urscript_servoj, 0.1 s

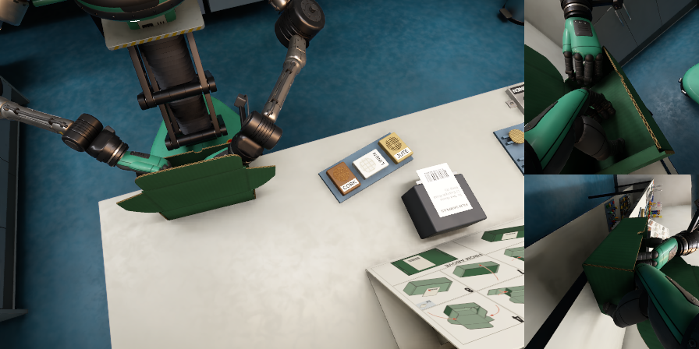R joints 50 49 -59 111 53 -40 -51, 536 -74 877, 70 -1 -71, -2 100 -4, 3, tips 15 37 123, 25 55 124, 2 54 125, -12 53 121, -27 53 108. L joints 62 32 -56 80 88 -75 -56, 526 72 867, 1 1 -100, 2 100 1, 43, tips 15 -18 124, 21 -76 125, 4 -76 125, -12 -76 122, -27 -78 109. Torso joints 251. Base. Camera 844 94 1565, -39 10 -92, 29 96 -2
servoj([0.8664, 0.8479, -1.0369, 1.9381, 0.9163, -0.6969, -0.8857]) # right
rq_move(248) # right
set_thumb([0.015, 0.037, 0.123]) # right
set_index([0.025, 0.055, 0.124]) # right
set_middle([0.002, 0.054, 0.125]) # right
set_ring([-0.012, 0.053, 0.121]) # right
set_little([-0.027, 0.053, 0.108]) # right
servoj([1.0902, 0.5500, -0.9830, 1.3886, 1.5435, -1.3166, -0.9773]) # left
rq_move(141) # left
set_thumb([0.015, -0.018, 0.124]) # left
set_index([0.021, -0.076, 0.125]) # left
set_middle([0.004, -0.076, 0.125]) # left
set_ring([-0.012, -0.076, 0.122]) # left
set_little([-0.027, -0.078, 0.109]) # left
set_torso([0.251])
set_base([0.000, 0.000, 0.0000])

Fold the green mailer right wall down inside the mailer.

servoj([0.8517, 0.8332, -1.0508, 1.9005, 0.9099, -0.6784, -0.8939]) # right
rq_move(255) # right
set_thumb([0.021, 0.073, 0.103]) # right
set_index([0.020, 0.037, 0.115]) # right
set_middle([0.004, 0.042, 0.119]) # right
set_ring([-0.012, 0.048, 0.119]) # right
set_little([-0.027, 0.052, 0.108]) # right
servoj([1.0918, 0.5379, -1.0002, 1.3630, 1.5249, -1.3192, -0.9844]) # left
rq_move(137) # left
set_thumb([0.015, -0.017, 0.124]) # left
set_index([0.021, -0.078, 0.126]) # left
set_little([-0.027, -0.079, 0.109]) # left
set_torso([0.250])
set_base([0.000, 0.000, 0.0002])
